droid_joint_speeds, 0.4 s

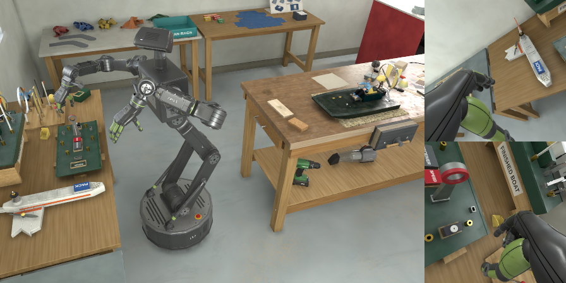R joints 59 63 -49 107 64 -81 12, 491 -330 154, -9 -23 -97, 92 36 -17, 33, tips 15 13 125, 15 80 126, 6 43 75, -10 40 66, -21 39 60. L joints 31 105 8 119 104 -85 30, 342 381 387, 0 0 -100, -100 0 0, 96, tips 15 12 123, 21 -106 124, 4 -106 125, -13 -107 122, -28 -104 102. Torso joints 461. Base. Camera 604 1516 1231, -40 -67 -62, -87 50 1

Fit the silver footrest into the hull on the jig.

[0.00, 0.00, 0.00, 0.00, 0.00, 0.00, 0.00, 0.00, 0.000, -0.058, -0.004, 0.018, 0.053, -0.003, 0.002, 0.148, 0.115, 0.000, 0.000, 0.000, 0.000, 0.000, 0.000, 0.00, 0.00, 0.00, 0.00, 0.00, 0.00, 0.00, 0.00, 0.000, 0.000, 0.000, 0.000, 0.000, 0.000, 0.000, 0.000, 0.000, 0.000, 0.000, 0.000, 0.000, 0.000, 0.000, 0.000, 0.000, 0.000, 0.000]
